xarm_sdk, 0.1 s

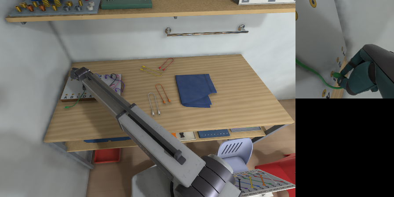R 796 583 891, 68 -12 -72, 17 98 1, 0, tips 15 41 122, 17 59 122, 7 36 83, -8 29 70, -16 30 60. Base. Head -5 53. Camera 27 167 1606, 60 -5 -80, -8 -100 0
arm.set_servo_cartesian([795.8, 582.8, 891.0, 179.5, 44.0, 169.6])
arm.set_gripper_position(0)
arm.move_thumb(15.3, 40.6, 122.3)
arm.move_index(16.6, 58.9, 121.7)
arm.move_middle(6.5, 35.7, 83.3)
arm.move_ring(-7.8, 29.2, 69.6)
arm.move_little(-16.3, 30.2, 60.3)
base.move(0.0, 0.0, 0.0)
head.move(-4.6, 53.2)

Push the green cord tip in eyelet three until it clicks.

arm.set_servo_cartesian([795.8, 581.7, 887.3, 179.7, 43.9, 169.7])
arm.move_thumb(17.8, 64.5, 111.3)
arm.move_index(19.6, 38.3, 114.7)
arm.move_middle(6.5, 33.7, 79.3)
arm.move_ring(-7.9, 28.2, 65.6)
arm.move_little(-16.3, 30.2, 58.4)
base.move(0.1, -0.2, 0.0)
